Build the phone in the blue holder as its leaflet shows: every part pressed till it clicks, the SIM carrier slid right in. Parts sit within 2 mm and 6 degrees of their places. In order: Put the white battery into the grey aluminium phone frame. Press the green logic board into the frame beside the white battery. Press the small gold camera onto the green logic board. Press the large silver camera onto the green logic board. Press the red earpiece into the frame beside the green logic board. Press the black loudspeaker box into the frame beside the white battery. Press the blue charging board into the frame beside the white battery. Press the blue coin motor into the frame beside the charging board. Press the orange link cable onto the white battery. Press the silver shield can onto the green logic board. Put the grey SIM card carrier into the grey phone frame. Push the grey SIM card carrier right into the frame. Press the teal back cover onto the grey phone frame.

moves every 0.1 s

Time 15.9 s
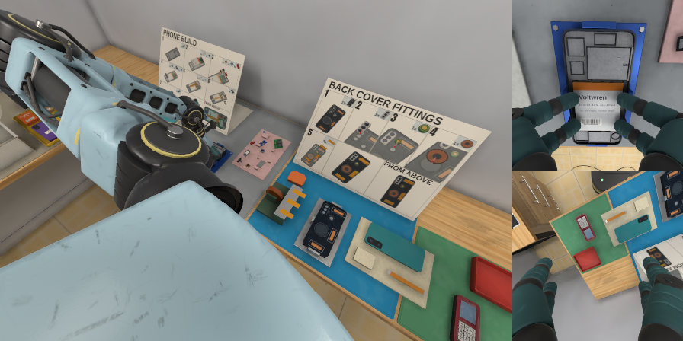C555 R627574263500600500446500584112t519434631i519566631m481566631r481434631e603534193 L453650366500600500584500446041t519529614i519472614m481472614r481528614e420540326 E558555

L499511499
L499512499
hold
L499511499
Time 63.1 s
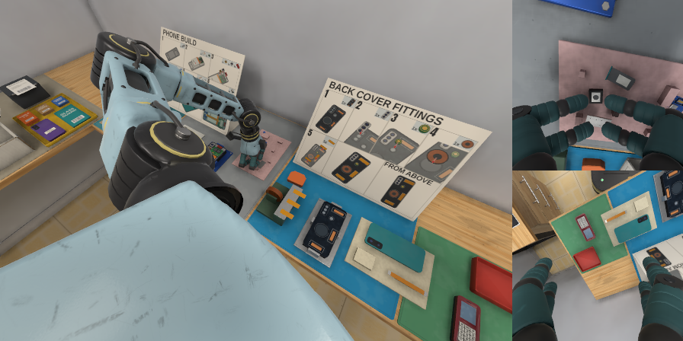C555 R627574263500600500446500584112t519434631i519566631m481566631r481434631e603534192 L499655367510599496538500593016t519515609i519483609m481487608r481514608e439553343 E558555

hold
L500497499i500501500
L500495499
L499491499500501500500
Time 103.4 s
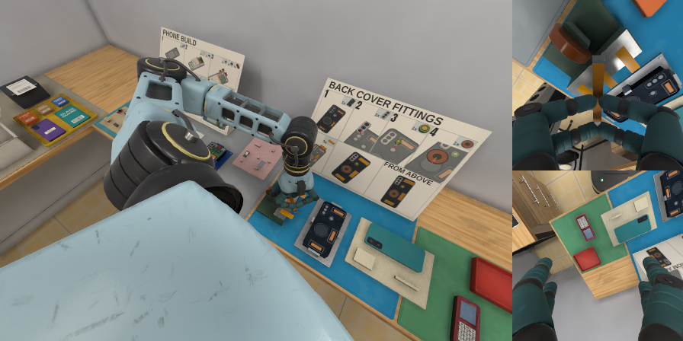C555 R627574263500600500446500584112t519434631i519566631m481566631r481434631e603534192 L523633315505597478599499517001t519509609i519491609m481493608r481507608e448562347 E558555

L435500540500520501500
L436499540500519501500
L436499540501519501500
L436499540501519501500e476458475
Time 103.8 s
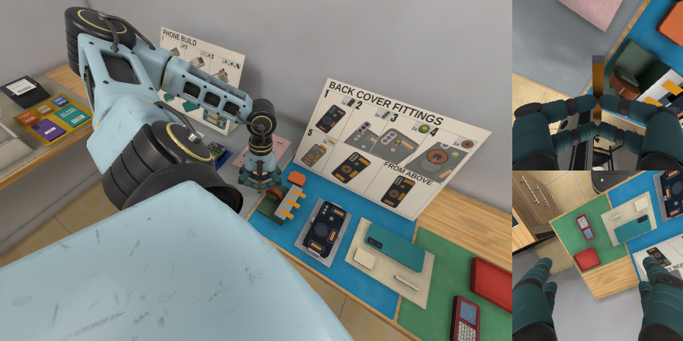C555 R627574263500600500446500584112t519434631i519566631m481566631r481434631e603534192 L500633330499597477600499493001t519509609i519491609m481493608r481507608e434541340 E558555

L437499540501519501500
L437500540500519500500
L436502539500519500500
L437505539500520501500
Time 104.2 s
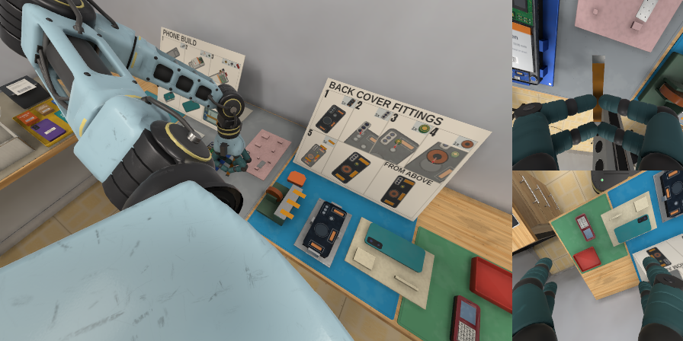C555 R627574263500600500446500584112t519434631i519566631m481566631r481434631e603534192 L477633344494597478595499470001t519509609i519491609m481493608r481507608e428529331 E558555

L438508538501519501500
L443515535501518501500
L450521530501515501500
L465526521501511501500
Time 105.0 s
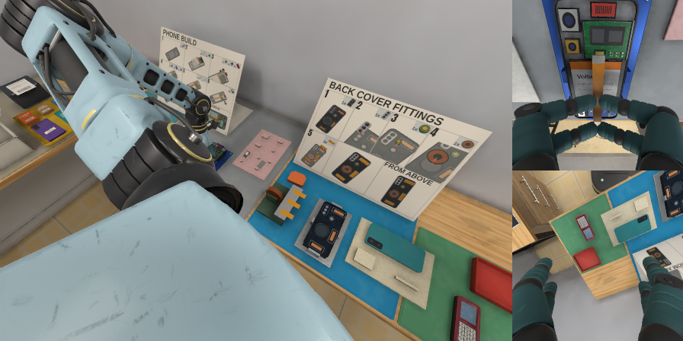C555 R627574263500600500446500584112t519434631i519566631m481566631r481434631e603534192 L451646361488597481584500446001t519509609i519491609m481493608r481507608e429533333 E558555

hold
hold
hold
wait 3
L501499497
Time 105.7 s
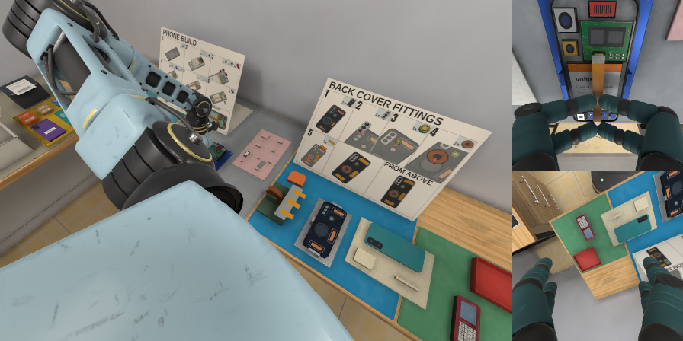C555 R627574263500600500446500584112t519434631i519566631m481566631r481434631e603534192 L451647361488597481584500445001t519509609i519491609m481493608r481507608e429533334 E558555

hold
hold
hold
L500504499502499499500
L500508499503499498500
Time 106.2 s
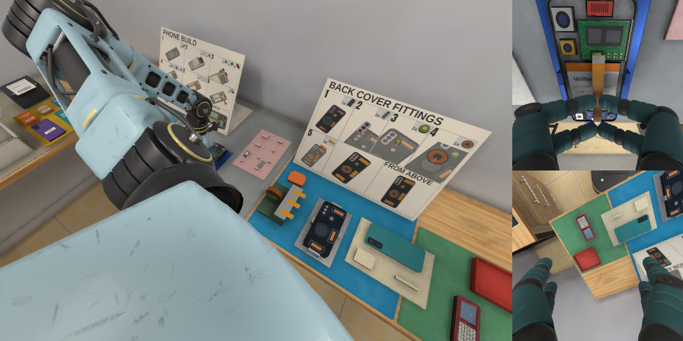C555 R627574263500600500446500584112t519434631i519566631m481566631r481434631e603534192 L452647360488597481584500445001t519509609i519491609m481493608r481507608e429533334 E558555

L500508499
L500505500
L499502499
L500501499i500501500
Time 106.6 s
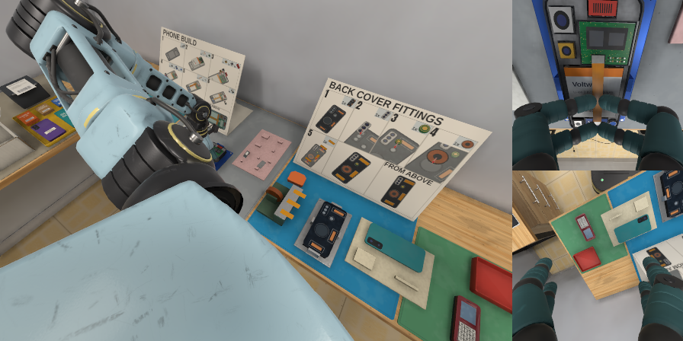C555 R627574263500600500446500584112t519434631i519566631m481566631r481434631e603534192 L452650361490598483584499446001t519509609i519491609m481493608r481507608e429534334 E558555

Lt500499500
Lt500501500i500499500m500499500r500501500
Lt500503500i500497500m500497500r500503500
Lm500497500r500503500
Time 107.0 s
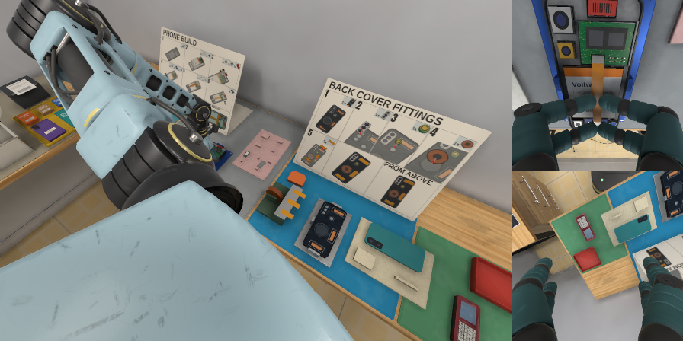C555 R627574263500600500446500584112t519434631i519566631m481566631r481434631e603534192 L452650361490598483584500446002t519509609i519491609m481492608r481508608e429534334 E558555

hold
Lt500502501
L499497499i500498501
L499494499500499500500t500502501e497499497
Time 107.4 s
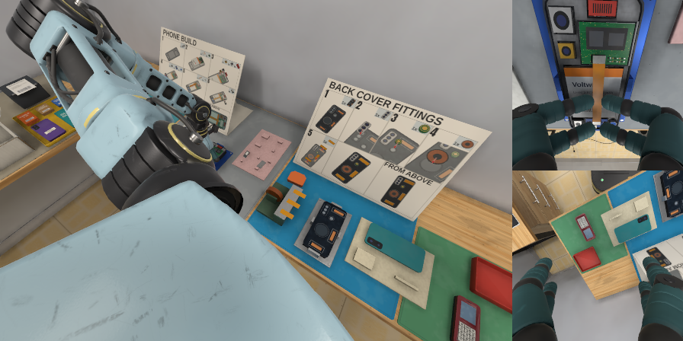C555 R627574263500600500446500584112t519434631i519566631m481566631r481434631e603534192 L452650361490598483584500446007t519512609i519488609m481490608r481510608e429534334 E558555

L500494499500495500500i500499500m500499500e496499496
L501496499501489500500t500506500i500495500m500493501r500507501
L503498499501481500500t500511500i500489500m500487501r500513501
L504499499501474500500
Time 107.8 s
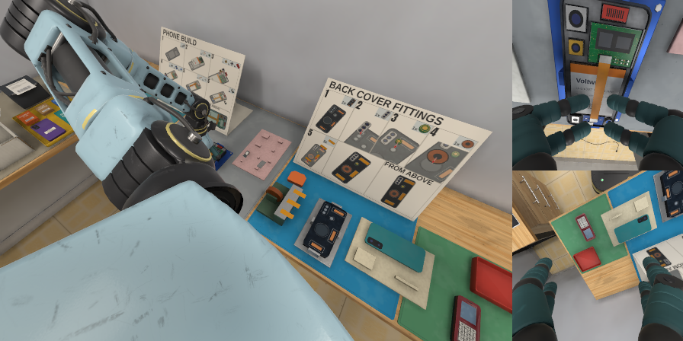C555 R627574263500600500446500584112t519434631i519566631m481566631r481434631e603534192 L452649361492598483592500460022t519520610i519482609m481482609r481518609e428534333 E558555

L504499499501468499500
L505500500502464499500
L505499500502463500500
L505499500502462500500
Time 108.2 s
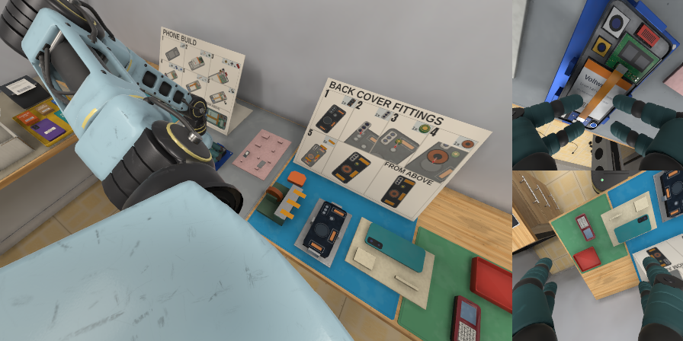C555 R627574263500600500446500584112t519434631i519566631m481566631r481434631e603534192 L454649361500599483600500502030t519523610i519477609m481477609r481523609e428533333 E558555

L505499499502462500500
L505500499502462500500
L505500499502462501500e499497498
L506499500502462501500
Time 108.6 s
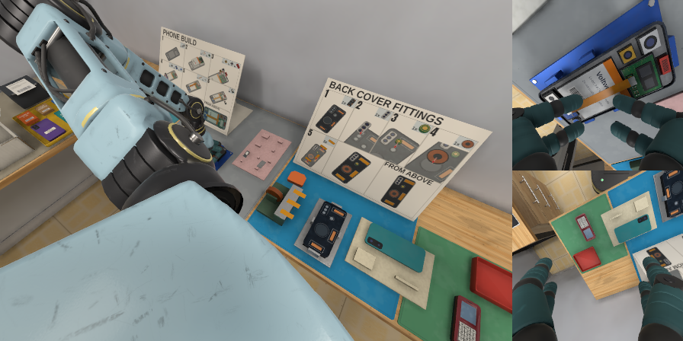C555 R627574263500600500446500584112t519434631i519566631m481566631r481434631e603534192 L456649361506599486591500543031t519523610i519477609m481477609r481523609e428531332 E558555

L506499500502464501500
L505499499501467501500
L504500499501473501500
L503500499501479501500
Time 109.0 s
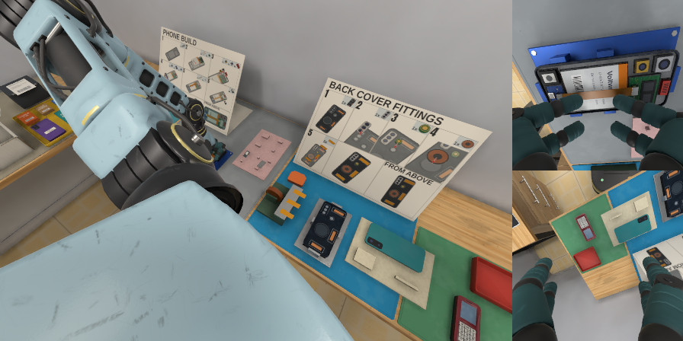C555 R627574263500600500446500584112t519434631i519566631m481566631r481434631e603534192 L458649362510599492563500578031t519523610i519477609m481477609r481523609e429530332 E558555

L501500499501486500500
L501500499500492500500
L500500499500496500500
hold
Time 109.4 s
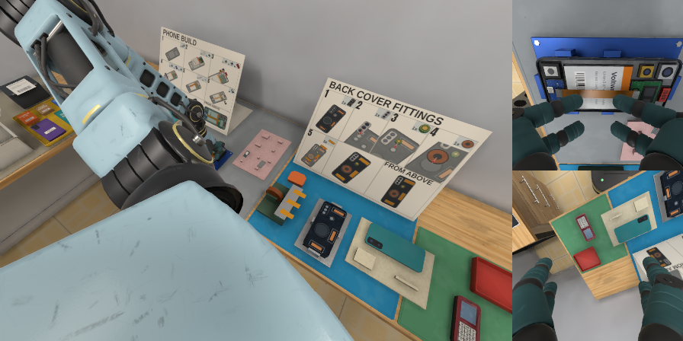C555 R627574263500600500446500584112t519434631i519566631m481566631r481434631e603534192 L459649362510599493555500584031t519523610i519477609m481477609r481523609e430529333 E558555

hold
hold
L500501498500501500500
L499502498
L499502498500501500500
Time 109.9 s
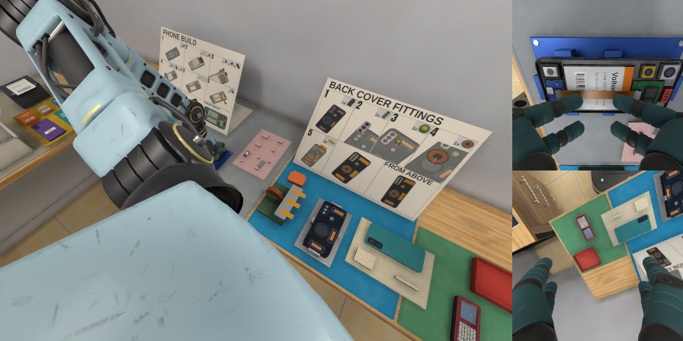C555 R627574263500600500446500584112t519434631i519566631m481566631r481434631e603534192 L459650362510599493555500583031t519523610i519477609m481477609r481523609e430530333 E558555

L499502499
hold
hold
Lt500500499
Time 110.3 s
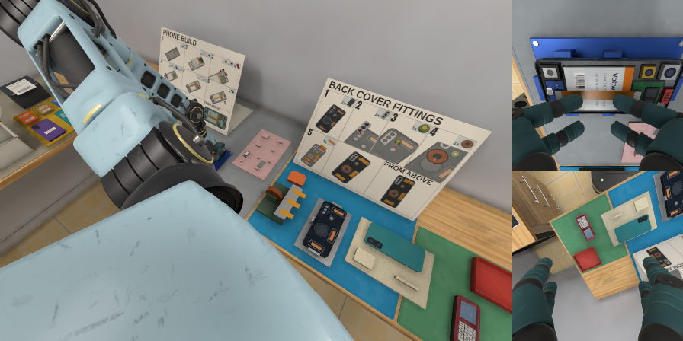C555 R627574263500600500446500584112t519434631i519566631m481566631r481434631e603534192 L459650362510599493555500583031t519523609i519477609m481477609r481523609e430530333 E558555

hold
L500501499500499500500
hold
L500503499t500501501
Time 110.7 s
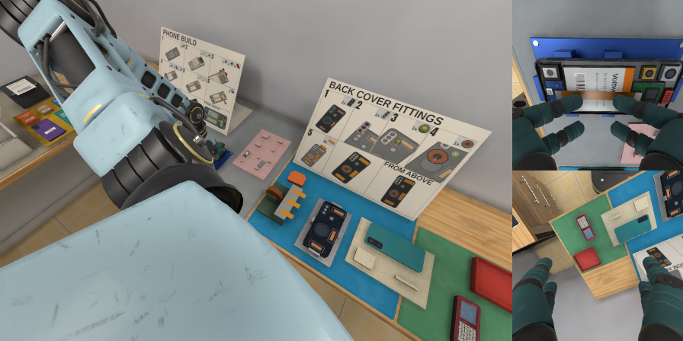C555 R627574263500600500446500584112t519434631i519566631m481566631r481434631e603534192 L459650362510599493555500584030t518523608i519477609m481477609r481523609e430530333 E558555

L500505498i500499501
L500506498
L501508498
L501509499t500500502
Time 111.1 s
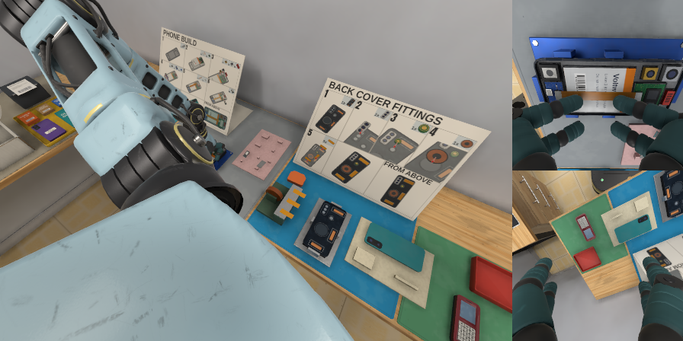C555 R627574263500600500446500584112t519434631i519566631m481566631r481434631e603534193 L458651362509599494555500584030t518524608i519477608m481477609r481523609e430530334 E558555

L501510499
L501511498i500499503
L500512498t500501503i500499503
hold
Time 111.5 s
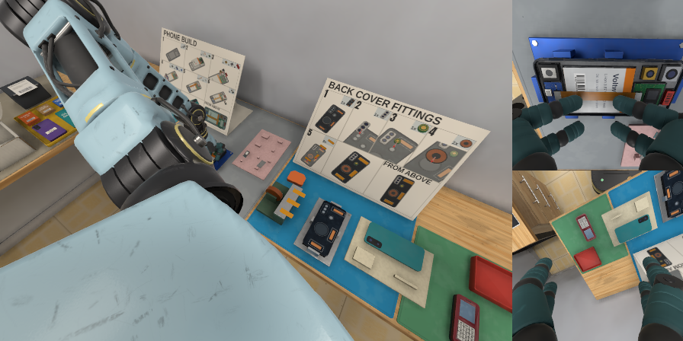C555 R627574264500600500446500584112t519434631i519566631m481566631r481434631e603534194 L458651363508600495554499584030t518523608i519477607m481477609r481523609e431531335 E558555

Lt500501504i500499504
L500507499
L500502499i500498505
L500497499
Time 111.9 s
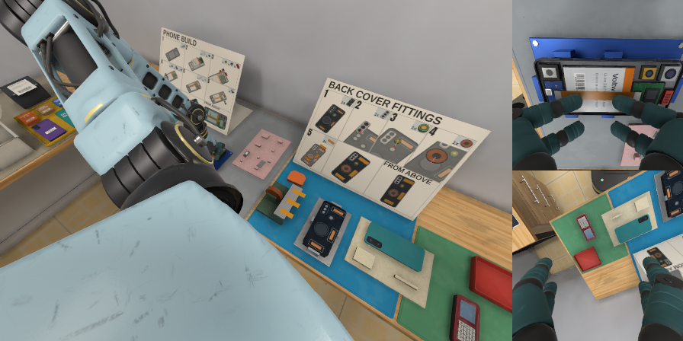C555 R627574264500600500446500584112t519434631i519566631m481566631r481434631e603534193 L458651363508600495554500584030t518523609i519476609m481477609r481523609e430530335 E558555

L500494498
L500494498
hold
Lt500500499i500501499
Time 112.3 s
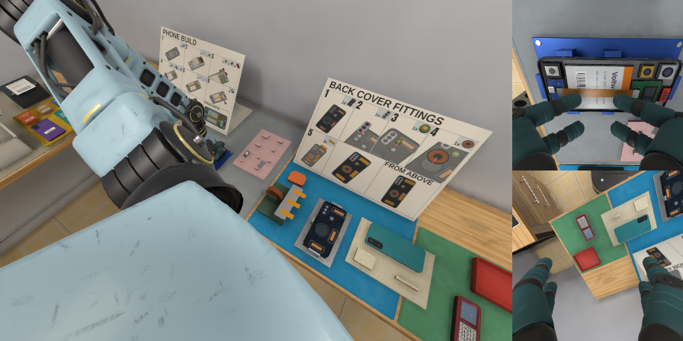C555 R627573263500600500446500584112t519434631i519566631m481566631r481434631e603534192 L459649361510599493555500584033t518524611i519475612m481477609r481523609e430529333 E558555

Lt500500498i500502498
Li500502497
Li500501498
L500496499
L500489499
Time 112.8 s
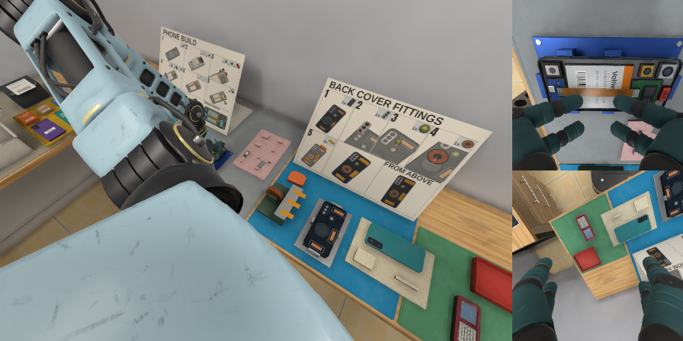C555 R627574263500600500446500584112t519434631i519566631m481566631r481434631e603534192 L459649361510599493555500584031t518524610i519477609m481477609r481523609e430529332 E558555

L504481500500496499500t500495500i500505500m500505500r500495500
L511474500500489499500
L522475501500481499500t500495500i500505500m500505500r500495500e500487493
L532481503499472498500t500498499i500502499m500502499r500498499e505492500
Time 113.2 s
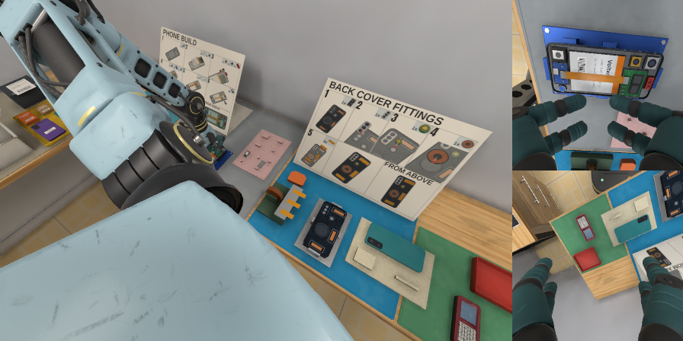C555 R627574263500600500446500584112t519434631i519566631m481566631r481434631e603534192 L462641362511599494545500589022t518519609i519481609m481481609r481519609e430524330 E558555

L539490505499467497500t500495497i500507496m500507496r500493496e510498508
L542496504499463497500t500498498i500503498m500503498r500497498e515500513
L543499504500463497500t500495497i500508496m500508496r500492496
L543499503500462497500t500501502i500498502m500498502r500502502
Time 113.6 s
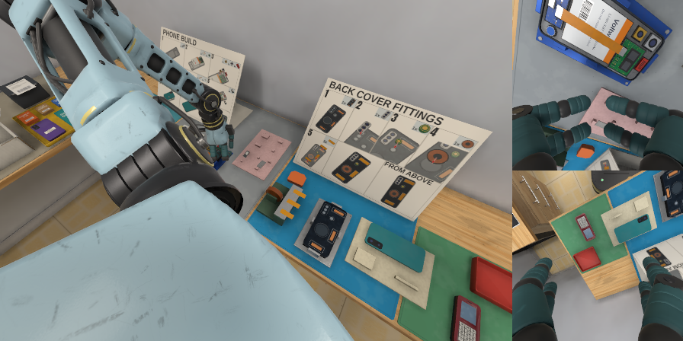C555 R627574263500600500446500584112t519434631i519566631m481566631r481434631e603534192 L475639364515599498509500600015t518516607i519485607m481485607r481515607e434523333 E558555

L543499503501462497500
L543499504501462497500i500496503m500496503r500504503
L543500503501462496500e514513515
L543501504501462496500
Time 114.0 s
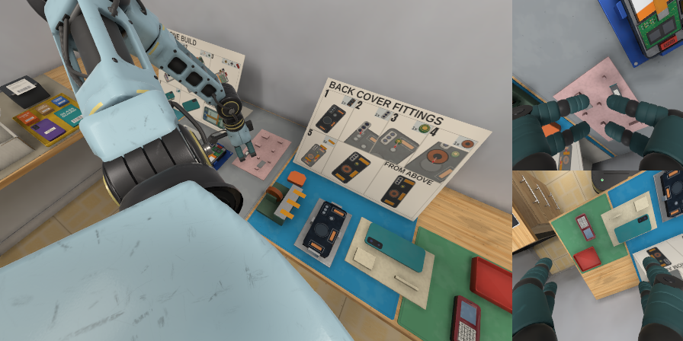C555 R627574263500600500446500584112t519434631i519566631m481566631r481434631e603534192 L490639366516598507464500593017t518517609i519484609m481484609r481516609e441524339 E558555

L541506503502464497500
L536515503502467498500
L529523503502473498500
L518528502502482498500
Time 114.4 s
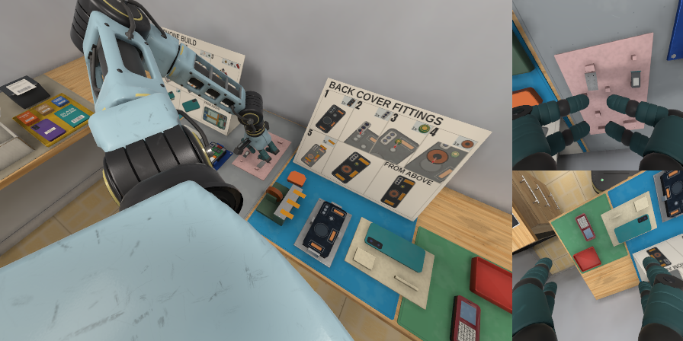C555 R627574263500600500446500584112t519434631i519566631m481566631r481434631e603534192 L504642368514598515429500570018t518517609i519483609m481483609r481517609e442539344 E558555

L509527500501491499500
L503521499
L500513498
L499506498
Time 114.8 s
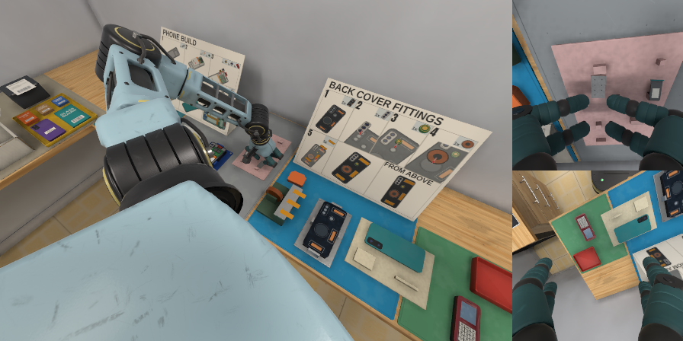C555 R627574263500600500446500584112t519434631i519566631m481566631r481434631e603534192 L508651368514598517421500561018t518517609i519483609m481483609r481517609e441551345 E558555

hold
hold
hold
L499502499500499500500
L500506499
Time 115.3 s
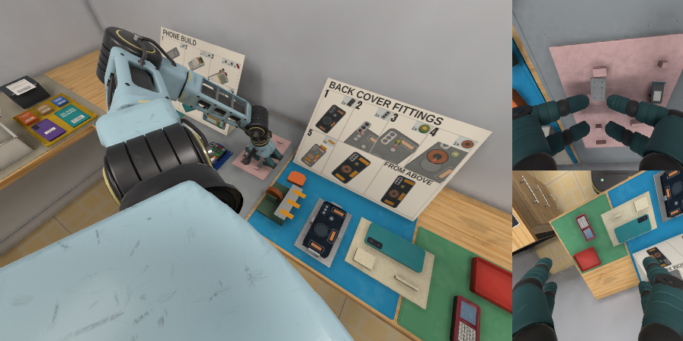C555 R627574263500600500446500584112t519434631i519566631m481566631r481434631e603534192 L508652368514598518421500562018t518517609i519483609m481483609r481517609e441552345 E558555

L500508499
L500508499
L499506499
L499504499t500495500i500505500m500505500r500495500
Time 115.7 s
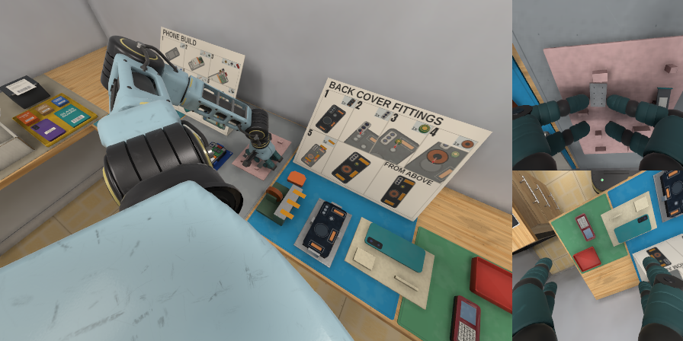C555 R627574263500600500446500584112t519434631i519566631m481566631r481434631e603534192 L508655369513598517421500561018t518517609i519483609m481483609r481517609e441555345 E558555

L500502499
Lt500495500i500505500m500505500r500495500
Lt500495500i500505500m500505500r500495500
Lt500495500i500505500m500505500r500495500
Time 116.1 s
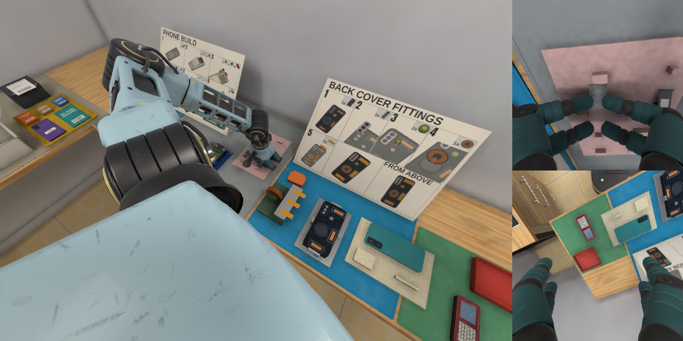C555 R627574263500600500446500584112t519434631i519566631m481566631r481434631e603534192 L508656369513598517421500561008t518512609i519488609m481489609r481511609e441556345 E558555

Lt501500500i500500501m500505500r500495500
Lt500500499i500500499m500505500r500495500
Lt500498498i500502498m500501499r500499499
Lt500496499i500504498m500502498r500498498
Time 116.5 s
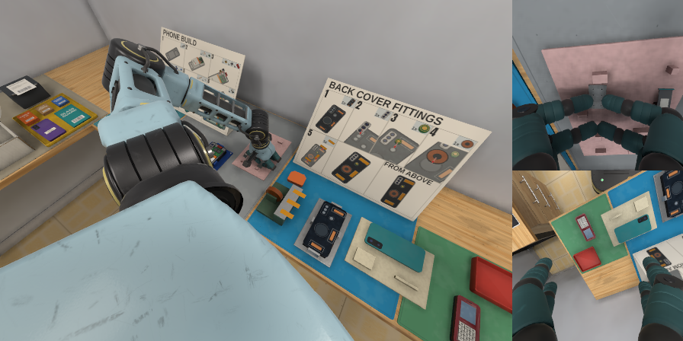C555 R627574263500600500446500584112t519434631i519566631m481566631r481434631e603534192 L508656369513598517421500561008t519512609i519488609m481493609r481507609e441556345 E558555

Lt500496498i500505497m500502497r500498497
hold
hold
hold
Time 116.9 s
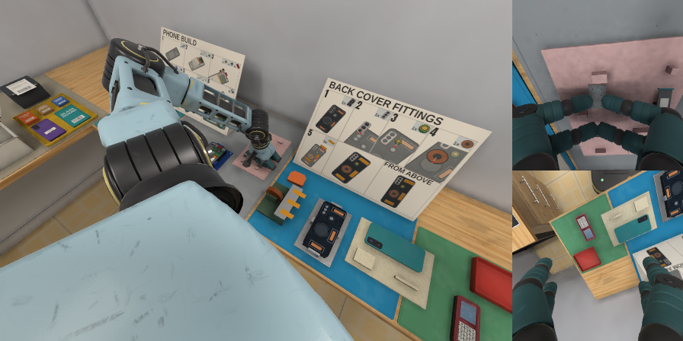C555 R627574263500600500446500584112t519434631i519566631m481566631r481434631e603534192 L508656369513598517421500561008t519512609i519487609m481493608r481506608e441556345 E558555

L500497499
L499492499
L499482499
L497473498501502500500
